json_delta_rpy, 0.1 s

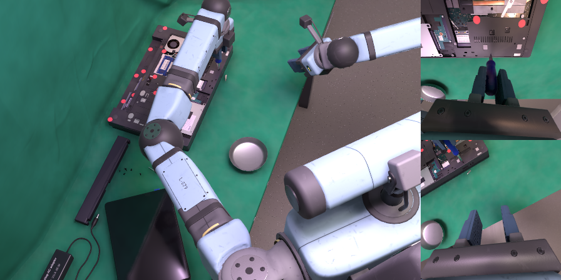R 597 -127 920, 61 29 -74, 43 -90 0, 36. L 754 45 878, 1 0 -100, 56 -83 0, 19. Camera -217 434 2236, 46 -16 -87, -41 -91 -4

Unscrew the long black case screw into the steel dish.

{"left": {"position": {"x": 0.4, "y": 0.5, "z": 0.1}, "rotation": {"roll": 0.0, "pitch": 0.0, "yaw": 12.2}, "grip": 0.00}}
